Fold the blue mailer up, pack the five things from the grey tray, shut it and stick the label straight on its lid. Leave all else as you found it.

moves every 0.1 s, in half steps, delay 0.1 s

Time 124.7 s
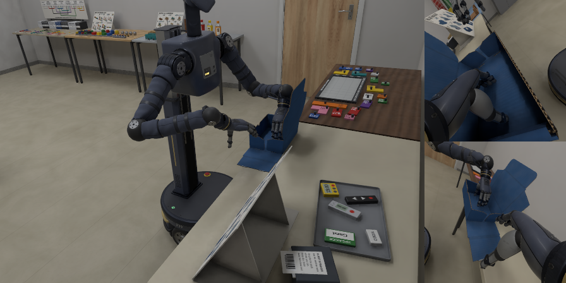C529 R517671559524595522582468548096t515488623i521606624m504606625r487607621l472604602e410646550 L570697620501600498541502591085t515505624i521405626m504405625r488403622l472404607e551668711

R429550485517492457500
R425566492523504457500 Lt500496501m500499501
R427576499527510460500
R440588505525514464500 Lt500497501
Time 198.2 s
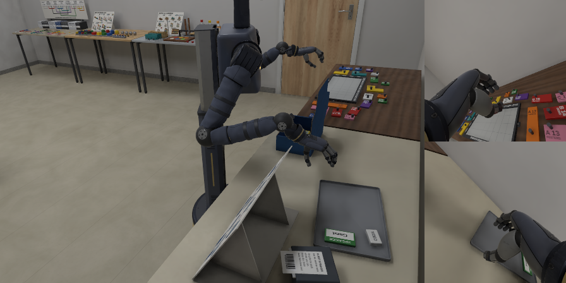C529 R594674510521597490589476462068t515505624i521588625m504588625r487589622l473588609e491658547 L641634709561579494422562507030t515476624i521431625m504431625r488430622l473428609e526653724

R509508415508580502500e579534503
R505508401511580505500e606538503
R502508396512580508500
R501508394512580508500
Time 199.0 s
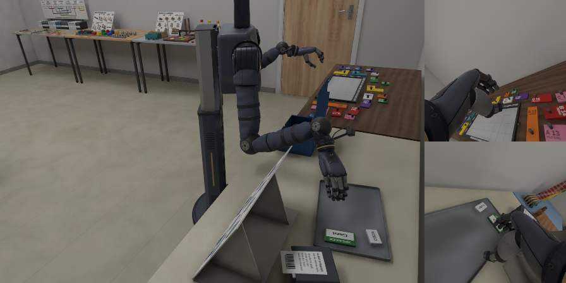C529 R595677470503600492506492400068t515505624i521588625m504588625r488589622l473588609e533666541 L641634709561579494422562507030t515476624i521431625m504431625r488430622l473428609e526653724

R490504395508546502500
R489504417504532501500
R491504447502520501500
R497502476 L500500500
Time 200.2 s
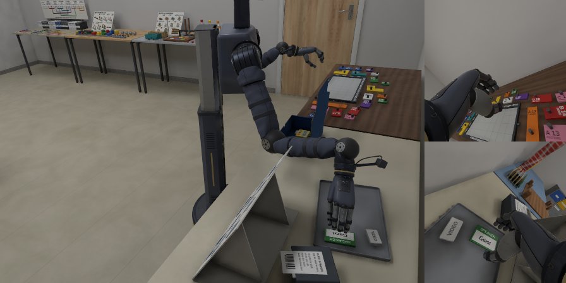C529 R592687441500600500467500406068t515505624i521588625m504588625r488589622l473588609e550656526 L641634709561579494422562507030t515476624i521431625m504431625r488430622l473428609e526654724

R497552489
R499534498
R499516502
hold
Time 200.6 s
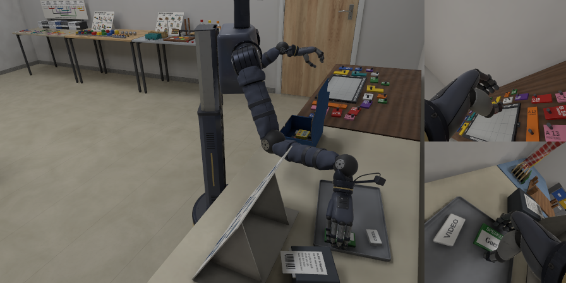C529 R591697439500600500467500406067t515505624i521588625m504588625r488589622l473588609e549657526 L642634709561579494422562507030t515476624i521431625m504431625r488430622l473428609e526654724

R500502500m500501500
Rt500504500i500496500m500496500r500496500l499498500
Rt500505500m500495500r500495500l499497500
Ri500495500m500495500r500495500l499498500
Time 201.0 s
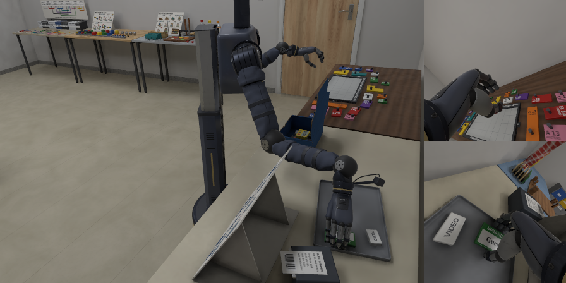C529 R591697439500600499467499406064t515507624i521586625m504586625r488587622l473586610e549657526 L641634709561579494422562507030t515476624i521431625m504431625r488430622l473428609e526654724

Rt500505500i500495500m500495500r500495500l499502499
Ri500495500m500495500r500495500l499503498
Rt500505500i500495500m500495500r500495500l499504498
Rt499500500i500495500m500501500r500495500l499508498
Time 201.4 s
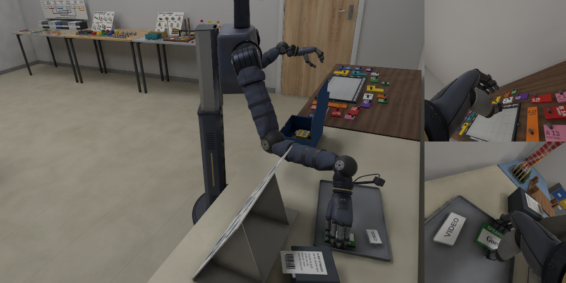C529 R591697439500600500467500406056t516510625i521581626m504580625r488580622l473582611e549657526 L641634709561579494422562507030t515476624i521431625m504431625r488430622l473428609e526654724

Rt500501500i501500500m500499500r500499500
Rt500510500i500497500m500498500r500499500
Rt501520498i500493499m500495499r500499500
Rt501524497i500490499m500494499r500497500
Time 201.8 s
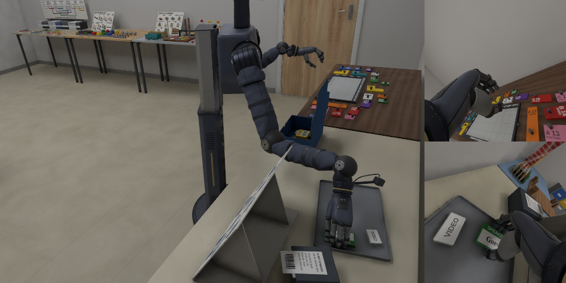C529 R591697439500600500467500406054t516511625i521580626m504580625r487580622l472590609e549657526 L641634709561579494422562507030t515476624i521431625m504431625r488430622l473428609e526654724

Ri500489499
Rt500523496i500487498m500492498
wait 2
R507456511m501493499
R512414529500496500500e499502504
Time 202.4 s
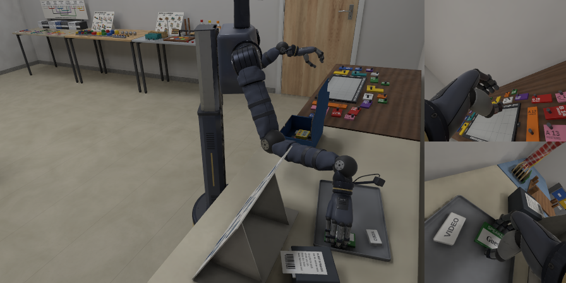C529 R591697439500600500467500406053t516512624i521579625m504580625r487580622l472590609e549657526 L641634709561579494422562507030t515476624i521431625m504431625r488430622l473428609e526654724

R513416560496486501500
R510444591496474501500
R507464609494464500500
R506474612492456500500
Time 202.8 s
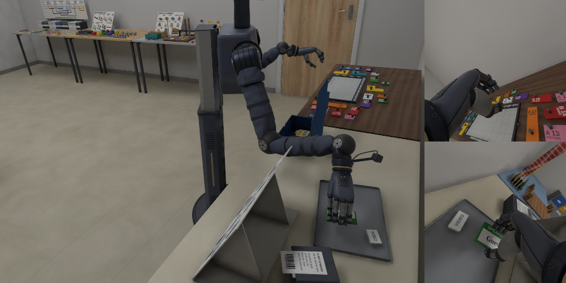C529 R594680454500600497480497402053t516512624i521579625m504580625r487580622l472590609e543662536 L642634709561579494422562507030t515476624i521431625m504431625r488430622l473428609e526654724

R503482614490442499500e413530560
R502486613489430497500e376516536
R499490615487424494500e353500516
R497492614488420492500e356486513
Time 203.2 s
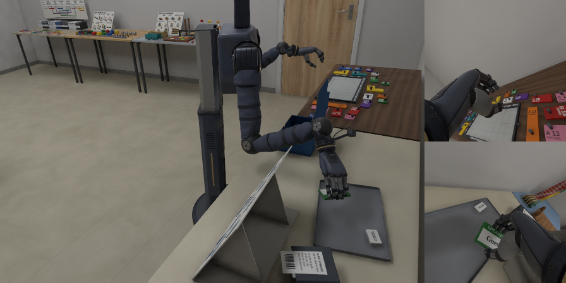C529 R595677478505599488525487404053t516512624i521579625m504580625r487580622l472590609e519666544 L642634709561579494422562507030t515476624i521431625m504431625r488430622l473428609e526653724

R498492612488418490500e363474511
R498492610488416492500
R493492598489416495500
R488492582492416500500
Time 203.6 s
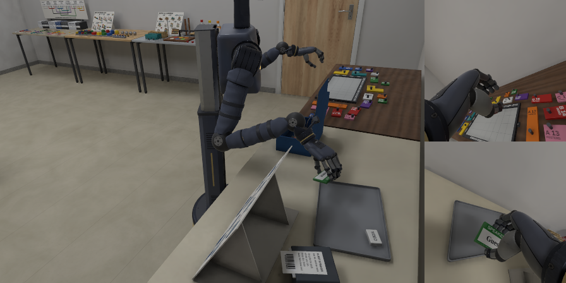C529 R595675499517598485570478432053t516512624i521579625m504580625r487580622l472590609e498661545 L642634709561579494422562507030t515476624i521431625m504431625r488430622l473428609e526654724

R481492563494416505500e416406406
R479492550496416507500e438388387
R477492541497418510500e463370372
R475494536498418514500e491378383
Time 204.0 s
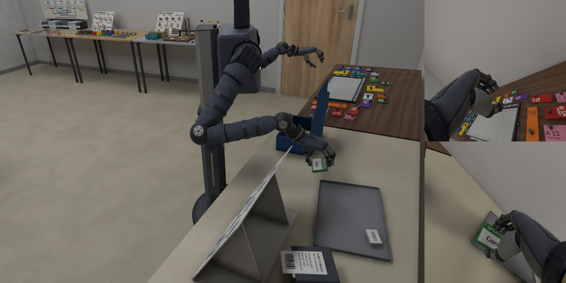C529 R591673516520598493598479494053t516512624i521579625m504580625r487580622l472590609e478635520 L641634709561579494422562507030t515476624i521431625m504431625r488430622l473428609e526653724

R475494534497418516500e513426421
R475492534496418513500r501496499e529482461
R471492535496418513500e534498469
R468490538498418512500e540480456
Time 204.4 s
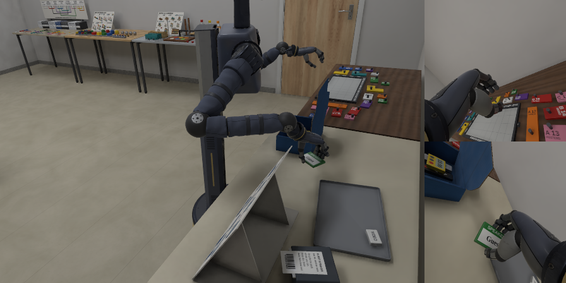C529 R585673523511599500585491552053t516512624i521579625m504580625r488579622l472590609e482626508 L642634709561579494422562507030t515476624i521431625m504431625r488430622l473428609e526654724

R457492552501420511500
R447494566507426506500
R439496578515454498500e480514523
R438498588523484492500e443542571
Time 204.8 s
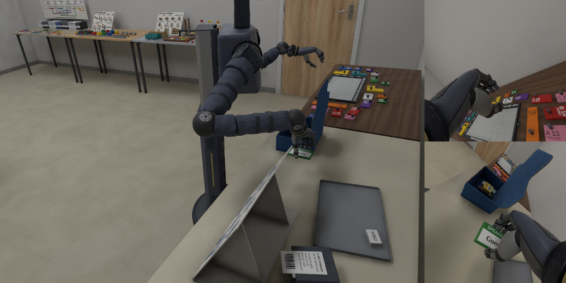C529 R575671536505600506545493589053t516512624i521579625m504580625r488579621l472590609e485623505 L642634709561579494422562507030t515476624i521431625m504431625r488430622l473428609e526653724

R462500599524500490500e450542570
R494502603519506491500
R528502600512506495500
R550502598507506498500
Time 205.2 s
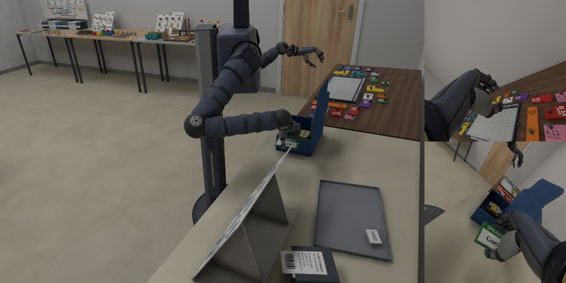C529 R568671555511597520543477587053t516512624i521579625m504580625r488579621l472590609e478630515 L641634709561579494422562507030t515476624i521431625m504431625r488430622l473428609e526653724

R559502597502504501500e580568499
R559504595494504505500e600584513
R557514588478502510500e625598537
R556526577466500517500e644602568
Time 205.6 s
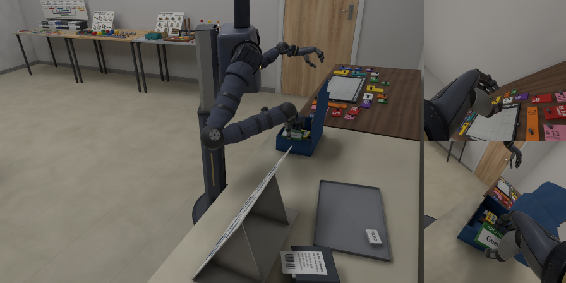C529 R581673579509598518547480586053t516512624i521579625m504580625r488579621l472590609e502650518 L641634709561579494422562507030t515476624i521431625m504431625r488430622l473428609e526654724

R547550554468500516500e610564552
R526582525483500507500
R505586504495500503500
R497562497
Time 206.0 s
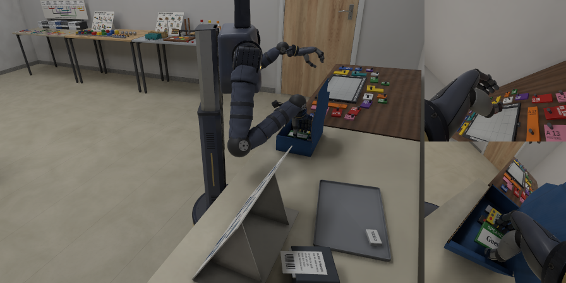C529 R589687588499600499547501588053t516512624i521579625m504580625r488579621l472590609e515658526 L642635709561579494421562507030t515476624i521431625m504431625r488430622l473428609e526653724

R499542496
R501538498t499522497i499489499m500493499r500497500
R499528498t500510499i500495499m500497499r500499500
R499512498t500499500i501500500m500501500r500501500
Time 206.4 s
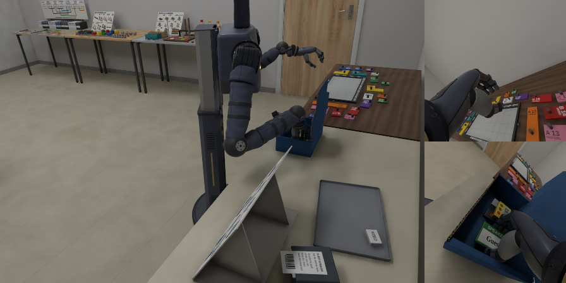C529 R589695588500600499547501588053t516512624i521579625m504580625r488579622l472590609e513658527 L642634709561579494422562507030t515476624i521431625m504431625r488430622l473428609e526653724

R499506498t500498500i500502500m500502500r500502500l500502499
Rt500498500i500503500m500503500r500503500l500503499
Rt500497500i500504500m500504500r500504500l500504499
Rl500502499
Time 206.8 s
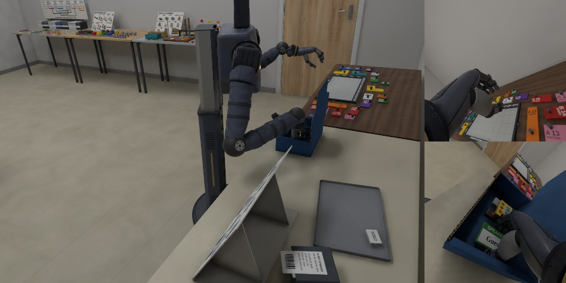C529 R589696588500600500547500588057t516509625i521582625m504581625r488582622l473591609e512658527 L641634709561579494422562507030t515476624i521431625m504431625r488430622l473428609e526653724

Ri500501500m500504501l500498501
Rl499498501
Rl499499500
Rt501498499m500503500
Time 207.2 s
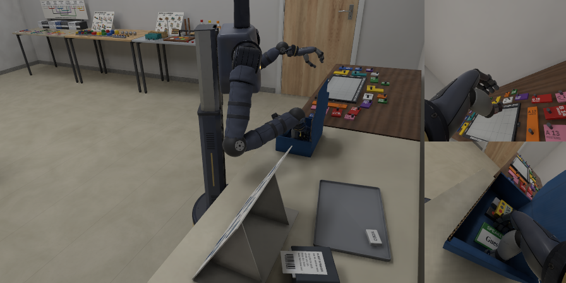C529 R589696588500600500547500588061t516508625i521584625m504584625r488584622l472589609e512658527 L641634709561579494422562507030t515476624i521431625m504431625r488430622l473428609e526653724

hold
Rl500498500
Rt501497500
R497486497
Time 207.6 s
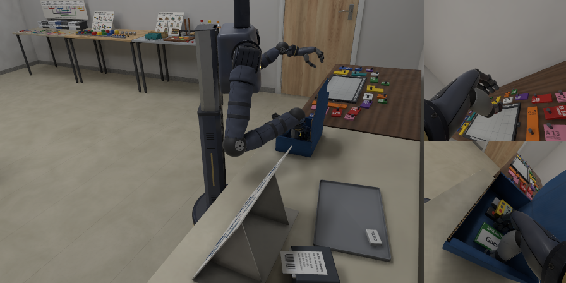C529 R589696588500600500547500588061t516508624i521584625m504585625r488584622l472587609e512658527 L642634709561579494422562507030t515476624i521431625m504431625r488430622l473428609e526653724

R497440497t500497500
R497400497503500497500m500499500e521498487
R492390493512500493500e505490483
R479408479522502490500t499500500i500501500r500501500e469466457
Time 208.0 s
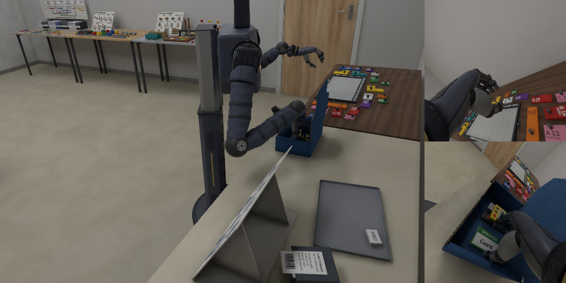C529 R588682588502600502547497588064t516506624i521584625m504586625r488584622l472586609e514657524 L642634709561579494422562507030t515476624i521431625m504431625r488430622l473428609e526653724

R462450453529500486500t499502500l500501500e409430435
R449484433532498483500t499503500e370402438
R444496414520498489500e381394452
R445498404505498497500t500497500i500505500m500505500r500505500l501502500e407404468
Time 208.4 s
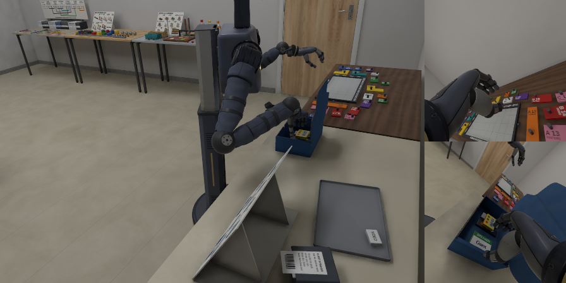C529 R581672580511597521546477586063t516507624i521585625m504585625r488585622l472587609e498644514 L642634709561579494422562507030t515476624i521431625m504431625r488430622l473428609e526653724

R448500403498496501500t500489500i500512500m500511500r500512500l501508498e422420487 L501502502
R451500400493496504500e436440504
R469500395488496507500l500507497e467476511
R495500392483496509500m500502500e503492490
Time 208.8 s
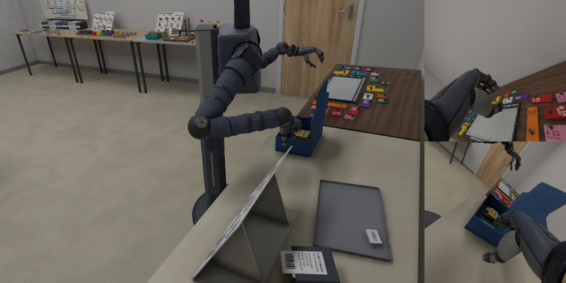C529 R569671556510597520543477587082t515498624i521596625m504595625r488596622l473593608e479627512 L642634709561579494422562507030t515476624i521431625m504431625r488430622l473428609e526653724

R529502398478498510500e542486456
R555502406478506510500l499502499
R566504413484532506500
R563504423492560500500
